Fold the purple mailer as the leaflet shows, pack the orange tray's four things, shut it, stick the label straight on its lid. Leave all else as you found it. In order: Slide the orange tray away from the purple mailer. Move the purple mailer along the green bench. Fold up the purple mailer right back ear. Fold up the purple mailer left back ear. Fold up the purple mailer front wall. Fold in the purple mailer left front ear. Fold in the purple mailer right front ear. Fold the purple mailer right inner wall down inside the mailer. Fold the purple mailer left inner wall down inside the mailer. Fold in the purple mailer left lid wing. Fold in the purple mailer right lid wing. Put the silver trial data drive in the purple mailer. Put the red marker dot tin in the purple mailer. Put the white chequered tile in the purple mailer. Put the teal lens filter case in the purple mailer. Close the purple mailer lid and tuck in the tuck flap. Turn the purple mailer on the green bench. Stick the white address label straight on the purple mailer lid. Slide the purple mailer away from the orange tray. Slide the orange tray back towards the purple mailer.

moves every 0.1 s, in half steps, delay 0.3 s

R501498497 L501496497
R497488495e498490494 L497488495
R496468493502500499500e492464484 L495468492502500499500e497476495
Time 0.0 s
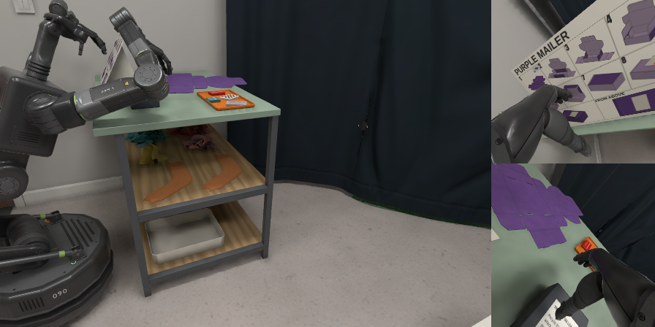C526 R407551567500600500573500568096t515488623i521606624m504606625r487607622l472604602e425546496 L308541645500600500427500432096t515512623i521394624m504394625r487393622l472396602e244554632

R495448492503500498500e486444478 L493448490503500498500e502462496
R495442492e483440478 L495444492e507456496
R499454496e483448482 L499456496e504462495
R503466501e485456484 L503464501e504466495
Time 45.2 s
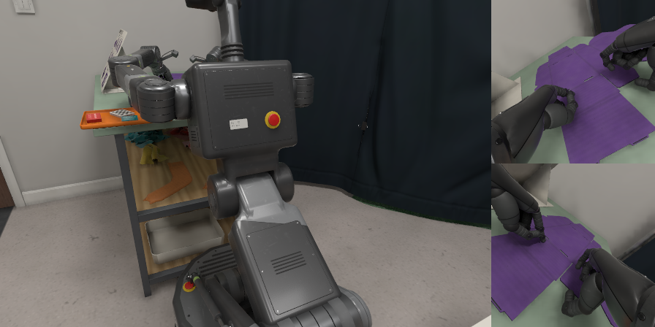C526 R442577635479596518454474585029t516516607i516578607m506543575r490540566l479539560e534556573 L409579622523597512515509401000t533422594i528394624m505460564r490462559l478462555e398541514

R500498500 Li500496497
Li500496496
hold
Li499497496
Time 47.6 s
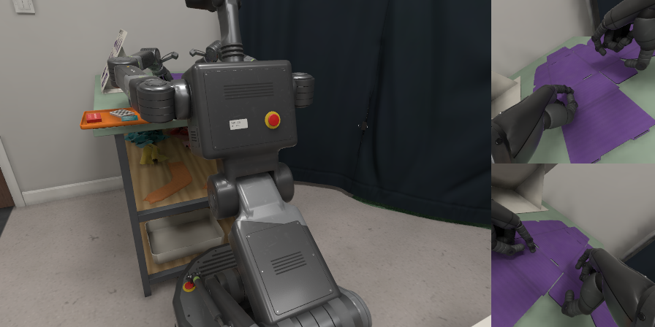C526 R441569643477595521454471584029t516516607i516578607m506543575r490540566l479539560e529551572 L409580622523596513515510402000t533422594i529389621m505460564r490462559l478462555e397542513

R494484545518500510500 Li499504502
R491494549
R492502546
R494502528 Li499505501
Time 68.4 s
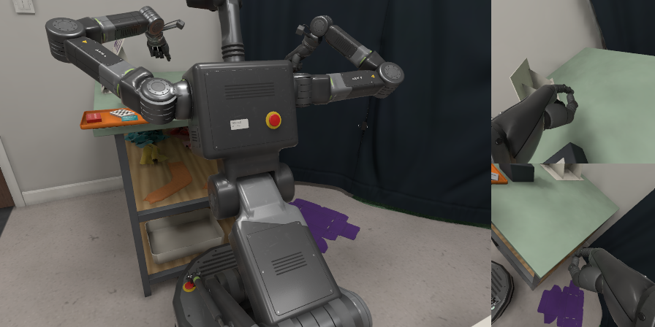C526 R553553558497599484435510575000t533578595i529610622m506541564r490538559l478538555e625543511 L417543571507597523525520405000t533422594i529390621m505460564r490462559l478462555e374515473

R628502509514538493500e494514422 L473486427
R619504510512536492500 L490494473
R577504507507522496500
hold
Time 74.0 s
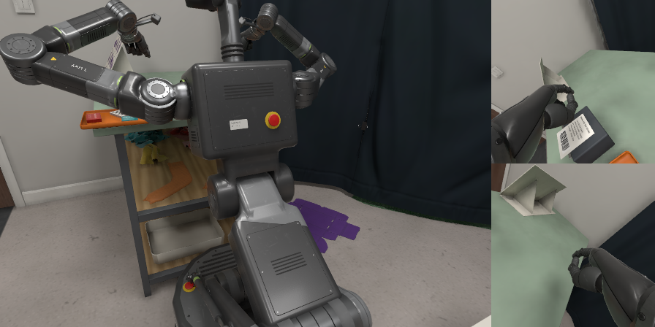C526 R496536584485597521444474579000t533578595i529610622m506541564r490538559l478538555e580542566 L406537543507596528524526406000t533422594i529390621m505460564r490462559l478462555e366524445

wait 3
R503498498
hold
R502498499
hold
hold
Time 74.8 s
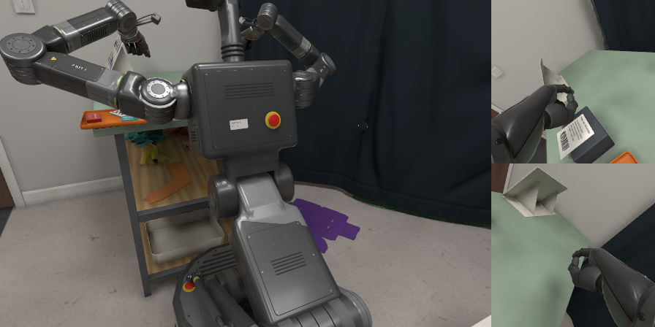C526 R496536583485597521443474578000t533578595i529610622m506541564r490538559l478538555e580542566 L406537543507596528524526406000t533422594i529390621m505460564r490462559l478462555e366524445

B500500502
B499500506
B498500513
B497499520
B496499527
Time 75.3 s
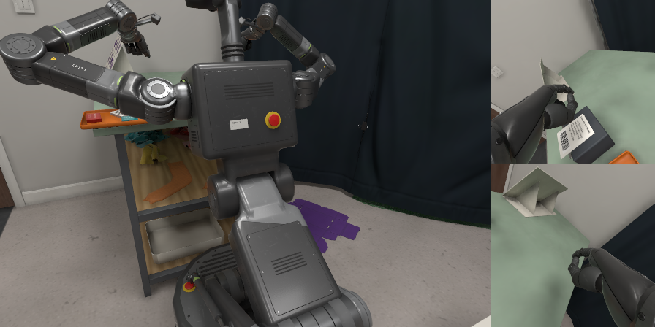C526 R495536583485597520443474578000t533578595i529610622m506541564r490538559l478538555e579542566 L405537543507596528524526407000t533422594i529390621m505460564r490462559l478462555e366524444

B495499534
B494499540
B493498547
B493498552
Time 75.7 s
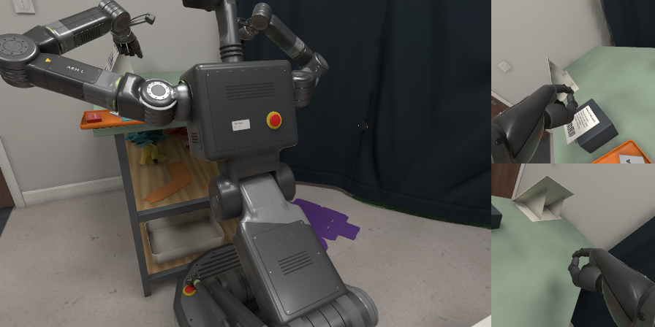C526 R487536581483597519438474574000t533578595i529610622m506541564r490538559l478538555e574542569 L400537535505596529530526408000t533422594i529390621m505460564r490462559l478462555e367524436

B492498557
B491498562
B490498567
B490498572
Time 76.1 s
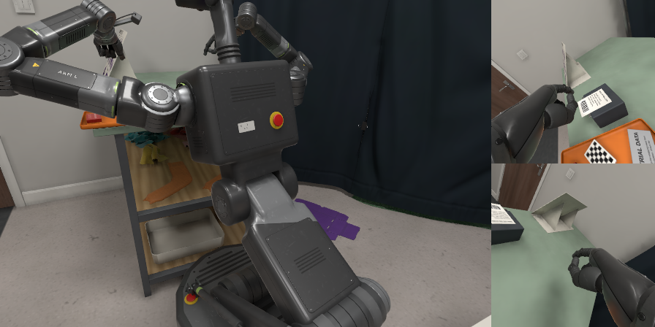C526 R469536575481597517428474564000t533578595i529610622m506541564r490538559l478538555e558542575 L390537516501596529543526414000t533422594i529390621m505460564r490462559l478462555e371524415

B489497575
B489497578
B488497580
B488497582
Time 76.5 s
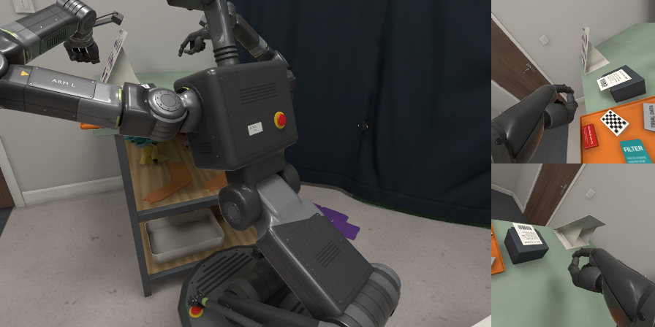C526 R446536561478597512416474548000t533578595i529610622m506541564r490538559l478538555e534542580 L381537488495596529560526424000t533422594i529390621m505460564r490462559l478462555e383524386

B488497584
B488497585
B488497585
B488497585
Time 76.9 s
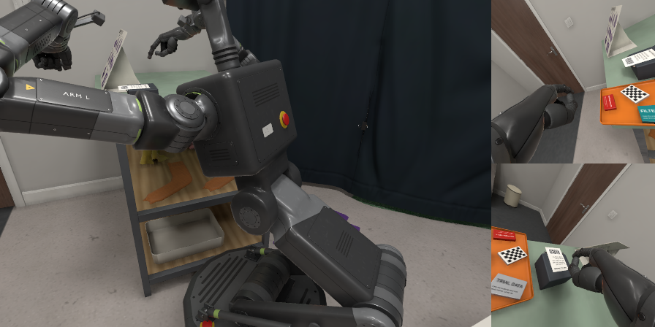C526 R424536540475597507407474527000t533578595i529610622m506541564r490538559l478538555e505542579 L378537453488596527577526441000t533422594i529390621m505460564r490462559l478462555e404524354

B488497583
B488497582
B488497580
B489497577
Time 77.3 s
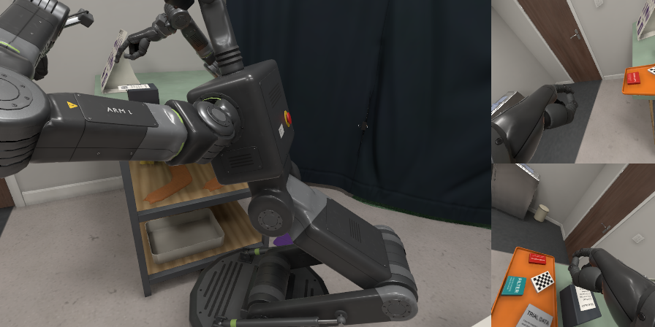C526 R405536508474597499403474499000t533578595i529610622m506541564r490538559l478538555e467542567 L385537412481596522590526465000t533422594i529390621m505460564r490462559l478462555e443524322

B489497574
B490497571
B491498566
B491498561
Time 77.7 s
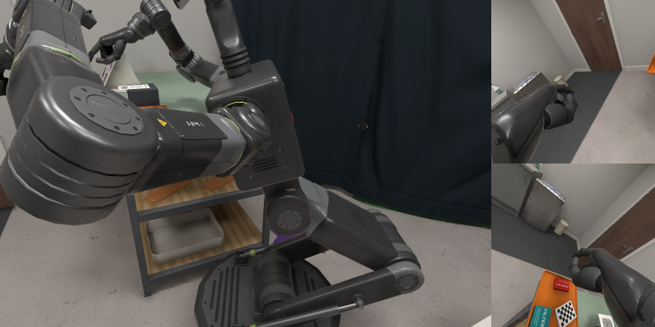C526 R397536483475597494406474479000t533578595i529610622m506541564r490538559l478538555e449542556 L398537385477596518595526485000t533422594i529390621m505460564r490462559l478462555e468524310

B491498557
B492498551
B494499545
B495499539
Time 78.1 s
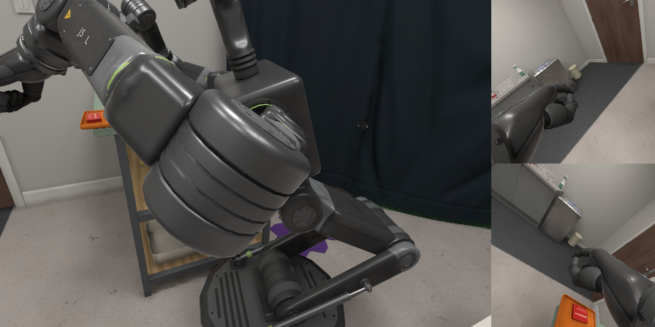C526 R394536458477597489411475461000t533578595i529610622m506541564r490538559l478538555e431542539 L415537362474596513596526504000t533422594i529390621m505460564r490462559l478462555e499524302

B495499532
B496499526
B497499519
B498499513
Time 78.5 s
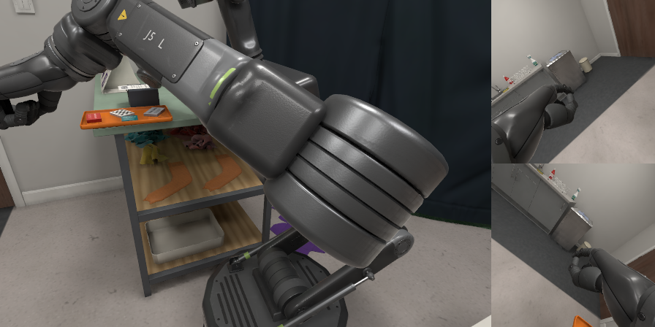C526 R395536441478597487417474450000t533578595i529610622m506541564r490538559l478538555e420542525 L428537348472596510595526516000t533422594i529390621m505460564r490462559l478462555e521524300

hold
B497500501
B491500499
B484500500
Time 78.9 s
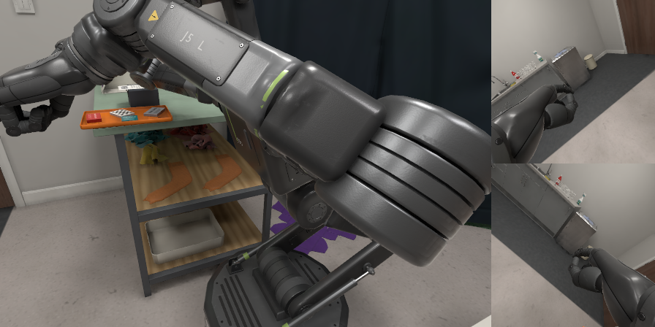C526 R397536435479597485420474446000t533578595i529610622m506541564r490538559l478538555e416542519 L434537344472596508594526521000t533422594i529390621m505460564r490462559l478462555e531524301

B476500500
B469500500
B463500500
B457500501
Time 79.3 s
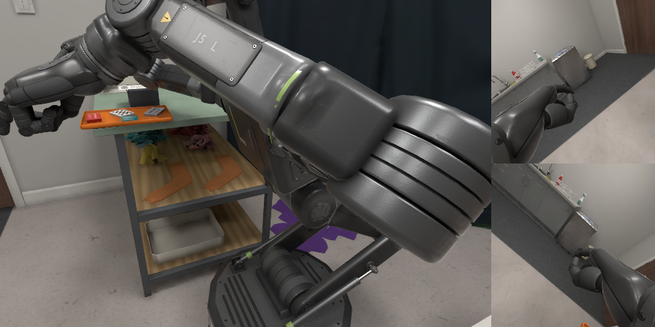C526 R401536436479597485420475446000t533578595i529610622m506541564r490538559l478538555e419542520 L438537346472596508594526521000t533422594i529390621m505460564r490462559l478462555e535524302

B451500501
B447500500
B442500500
B437499501
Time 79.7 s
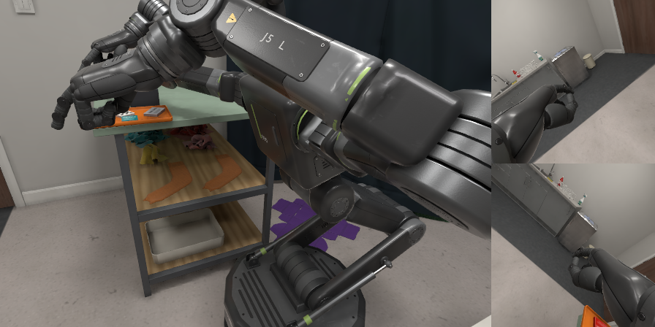C526 R419536444479597485420474446000t533578595i529610622m506541564r490538559l478538555e439542528 L457537353472596508594526521000t533422594i529390621m505460564r490462559l478462555e555524310

B434499501
B432500501
B430500501
B427499501
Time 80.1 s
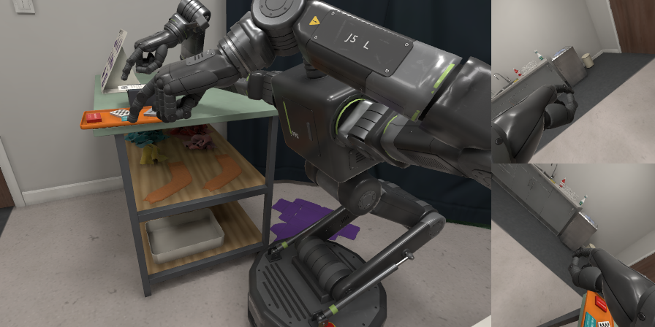C526 R440536453479597485420475445000t533578595i529610622m506541564r490538559l478538555e457542535 L478537362472596508594526521000t533422594i529390621m505460564r490462559l478462555e573524318

B427499501
B428500500
B428500500
B431500501
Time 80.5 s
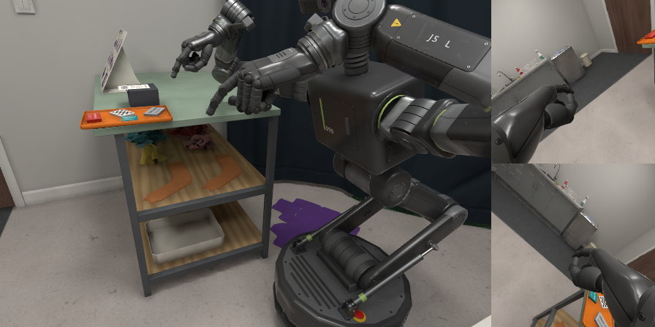C526 R469536464479597485420474445000t533578595i529610622m506541564r490538559l478538555e484542547 L507537374472596508594526522000t533422594i529390621m505460564r490462559l478462555e601524330

B432499501
B435499501
B439500501
B443500501
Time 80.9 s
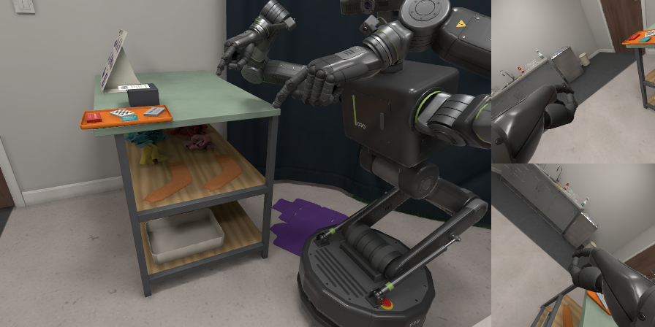C526 R500536478479597485420474445000t533578595i529610622m506541564r490538559l478538555e519542562 L539537387472596508594526522000t533422594i529390621m505460564r490462559l478462555e636524345

B448500500
B454500500
B459500500
B466499501
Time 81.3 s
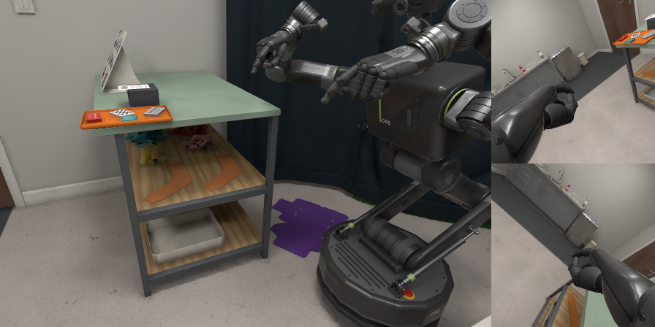C526 R521536486479597485421474445000t533578595i529610622m506541564r490538559l478538555e537542569 L560537396472596508594526522000t533422594i529390621m505460564r490462559l478462555e654524353

B472499501
B479500500
B486500500
B494500500
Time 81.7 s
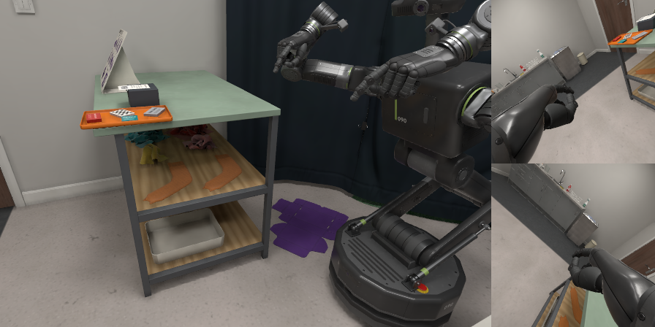C526 R537536493479597485421474445000t533578595i529610622m506541564r490538559l478538555e554542576 L575537402472596508594526522000t533422594i529390621m505460564r490462559l478462555e671524360

B494499495
B485497482
B472493466
B459491451
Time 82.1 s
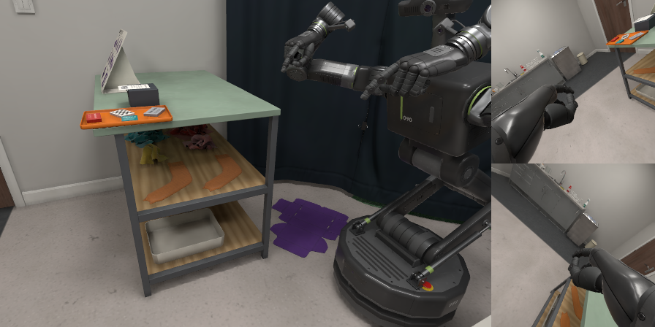C526 R541536495479597485421474445000t533578595i529610622m506541564r490538559l478538555e560542579 L580537405472596508594526522000t533422594i529390621m505460564r490462559l478462555e677524362

B449489441
B443488433
B441488430
B442488430
